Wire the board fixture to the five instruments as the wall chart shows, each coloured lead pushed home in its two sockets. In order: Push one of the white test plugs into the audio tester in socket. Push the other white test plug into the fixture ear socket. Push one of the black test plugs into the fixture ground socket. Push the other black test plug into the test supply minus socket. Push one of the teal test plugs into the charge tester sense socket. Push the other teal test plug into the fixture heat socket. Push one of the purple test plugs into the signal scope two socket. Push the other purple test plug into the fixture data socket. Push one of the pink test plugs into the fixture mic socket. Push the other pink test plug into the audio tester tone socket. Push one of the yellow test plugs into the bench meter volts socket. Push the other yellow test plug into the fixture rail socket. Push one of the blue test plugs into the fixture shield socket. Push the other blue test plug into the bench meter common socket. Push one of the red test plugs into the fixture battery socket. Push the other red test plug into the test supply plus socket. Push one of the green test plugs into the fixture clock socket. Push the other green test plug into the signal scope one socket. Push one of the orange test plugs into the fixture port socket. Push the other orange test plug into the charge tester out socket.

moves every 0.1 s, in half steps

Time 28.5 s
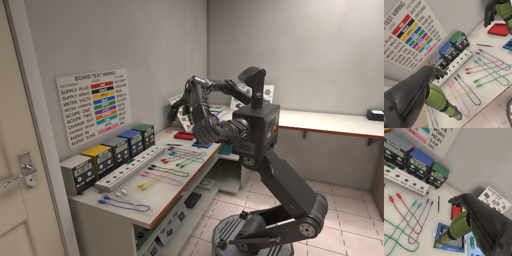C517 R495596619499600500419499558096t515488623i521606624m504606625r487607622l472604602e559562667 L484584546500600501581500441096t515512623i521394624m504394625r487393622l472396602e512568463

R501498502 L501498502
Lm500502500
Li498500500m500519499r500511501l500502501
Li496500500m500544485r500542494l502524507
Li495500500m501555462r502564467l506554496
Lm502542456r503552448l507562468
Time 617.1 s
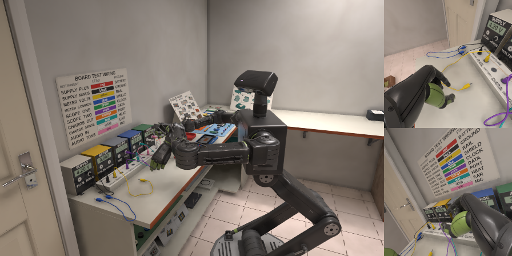C517 R446612576448530420416463541012t515527624i515566626m507543574r490540566l479539559e546612656 L448638527465589529540487591011t515471624i515435626m506456574r490460566l479461560e493593462

L473486507486484501500
L463510510481478501500
L463540510480476503500
L476548505485484503500
L493538500
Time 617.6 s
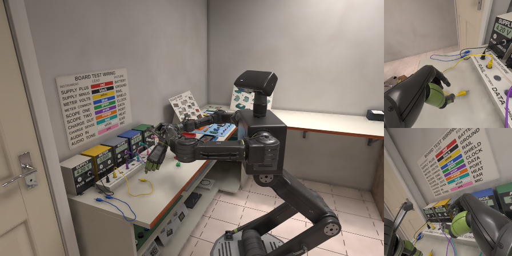C517 R445612577448530420416463541012t515527624i515566626m507543574r490540566l479539559e546612656 L439643529460592508524502597011t515471624i515435626m506456574r490460566l479461560e492595479

L502520496
hold
L502498499
hold
hold
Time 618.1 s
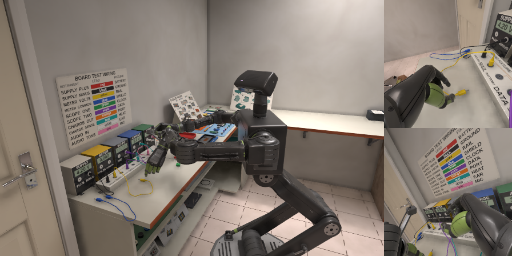C517 R446612576448530420416463541012t515527624i515566626m507543574r490540566l479539559e546612656 L439646529460591508524502597011t515471624i515435626m506456574r490460566l479461560e492596479

hold
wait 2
L491504502
L481512504500502497500
L470522507499504496500
L466528508499504496500
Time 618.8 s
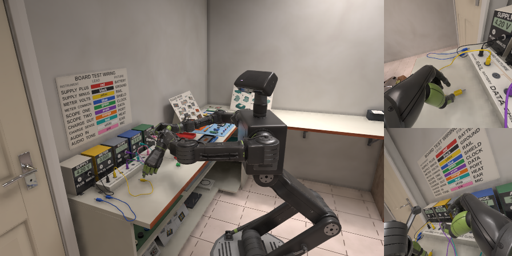C517 R446612576448530420416463541012t515527624i515566626m507543574r490540566l479539559e546612656 L435649530462592508525502597011t515471624i515435626m506456574r490460566l479461560e492598482

L478526507500502497500
L491518502
L499508498500500500500
hold
L503498498
hold
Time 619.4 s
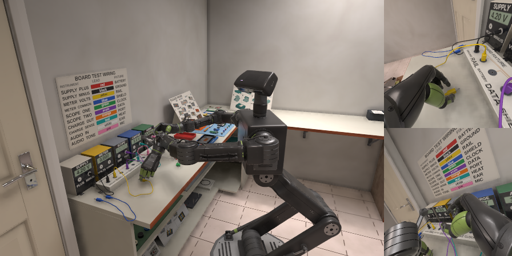C517 R446612576448530420416463541012t515527624i515566626m507543574r490540566l479539559e546612656 L432653531464593508526502597011t515471624i515435626m506456574r490460566l479461560e493600485

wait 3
L502500499
L501502502
L501504502
L502506499
L503508498
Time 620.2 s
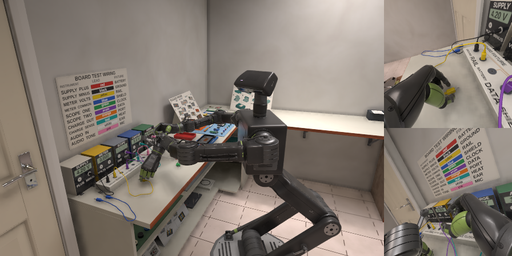C517 R446612576448530420416463541012t515527624i515566626m507543574r490540566l479539559e546612656 L432655532463593508526502597011t515471624i515435626m506456574r490460566l479461560e493601486

L503508498
L500506497
L500506497
L502506499
L502498499
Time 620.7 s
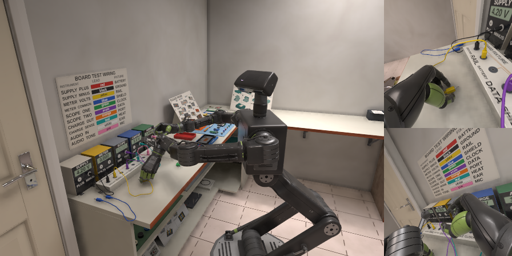C517 R446611576448530420416463541012t515527624i515566626m507543574r490540566l479539559e546612656 L432656532463593508526502597010t515470624i515435626m506456574r490460566l479461560e493602486

hold
hold
Lt500501500
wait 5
Lt500496500i500505500
hold
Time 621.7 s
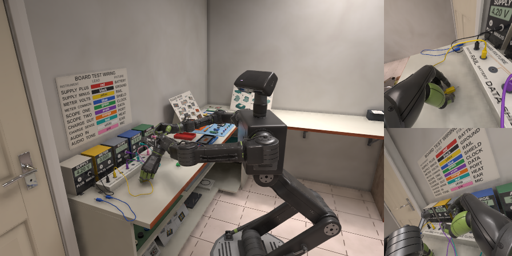C517 R446612576448530420416463541012t515527624i515566626m507543574r490540566l479539559e546612656 L431656532464593508526502597010t515471624i515436626m506456574r490460566l479461560e493602486

Lt500496500i500506500
Lt500496500i501506500
Lt500496500i501506500
Lt500498500i501503500
Lt500495498i501506497r500500499
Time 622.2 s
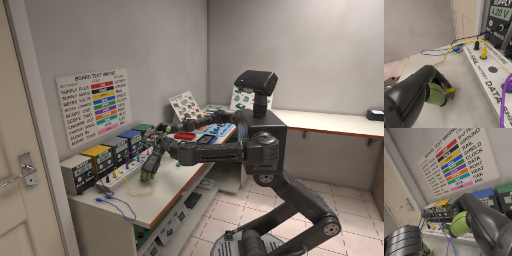C517 R446612576448530420416463541012t515527624i515566626m507543574r490540566l479539559e546612656 L432656532464593508526502597003t515467625i516442626m506456574r490460566l479461560e493602486

Lt501488496i502512495m500500497r500500497l500500498
Lt501483494i502516493
Lt501488496i501509497m500500497r500500497l501500497
Lt501493498i501505499m500500497r500500497l501499497
Lm500500497r500500497
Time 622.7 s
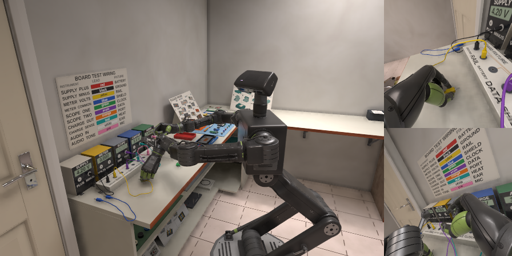C517 R446612576448530420416463541012t515527624i515566626m507543574r490540566l479539559e546612656 L431656532464593508526502597001t515466624i516443625m506456570r490460562l479461556e493602486

Li501506498m500500497r500500497l500500498
Lt501494498m500500497r500500497l500500498
hold
Lm500500497r500499498l500499498
hold
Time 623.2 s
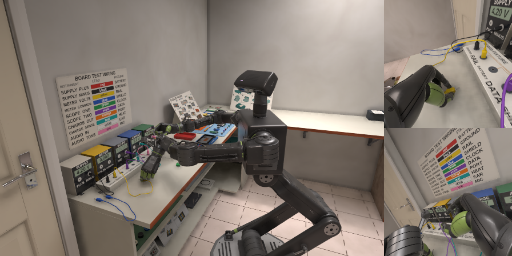C517 R446612576448530420416463541012t515527624i515566626m507543574r490540566l479539559e546612656 L431656532464593508526502597002t515466624i516443625m506456566r490460558l479460553e493602486

L508486497t501492498i501507498m500499497
R500498497503500500500 L517470493t501491498i501508498r500499499l500499499
R499502496507500500500 L522446489503500500500
R496508491510502500500 L522420489509500498500i501508497m500500499r499499499l500499499
R491516487510502500500 L507406490516500495500t502489497i502510496r499499499
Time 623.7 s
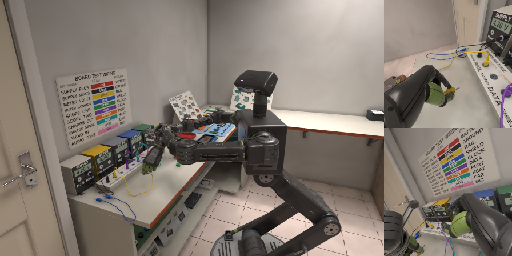C517 R444613575447534422417461540012t515527624i515566626m507543574r490540566l479539559e545611656 L435643530464593512526497597002t515466624i516444625m506455563r490458557l478458552e492597480

R485528483512502499500 L485406493524500492500t502487496i502512496e499452476
R479536478514502499500 L463414500530502490500t502489497i502509497r500499499e502454486
R477540475516502501500 L444422504533502491500t501491497i501507497r500499499
R479538478514502499500 L444440504530502493500t501490497i501509497
R487526485510502500500 L459462505522502496500t501488496i501511496
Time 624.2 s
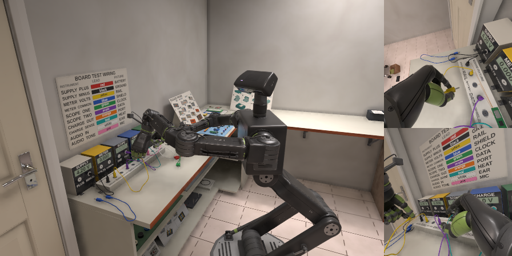C517 R438624571446544428417457536012t515527624i515566626m507543574r490540566l479539559e537615651 L424623532473589537526470592002t515466624i516443625m506455563r490457556l478458551e492587479

R496512491506502501500 L477478502513502501500t502487495i502513495
Lt502489496i502511496
Lt501492498i501508498
hold
R500498497
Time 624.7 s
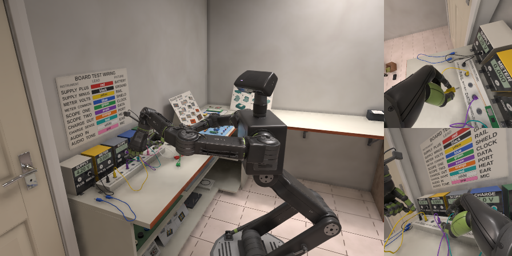C517 R438625570446545429417456536012t515527624i515566626m507543574r490540566l479539559e536616650 L422622532472587540526467591002t516466624i516443626m506455563r490457556l478458551e492586480

Li501508497
hold
hold
hold
hold
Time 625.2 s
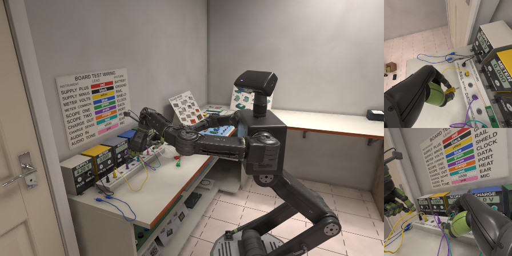C517 R438625570446545429417456536012t515527624i515566626m507543574r490540566l479539559e536616650 L422622532472587540526467591002t516466624i516443625m506455563r490457556l478458551e492586479

B503501499
B512504497
B525508495
B537512493
B545515491
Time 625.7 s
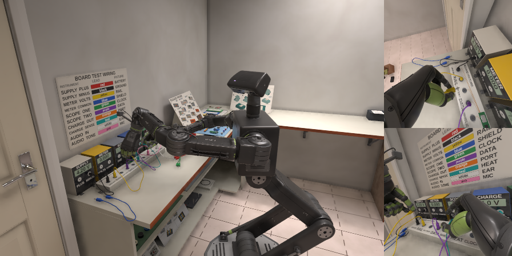C517 R427625569444545430418456537012t515527624i515566626m507543574r490540566l479539559e528616648 L410621532473587540528467590002t516466624i516443625m506455563r490457556l478458551e482586478

B549517490
B548516490
R506494501500500500500 B543514491
B534511493
B523508495
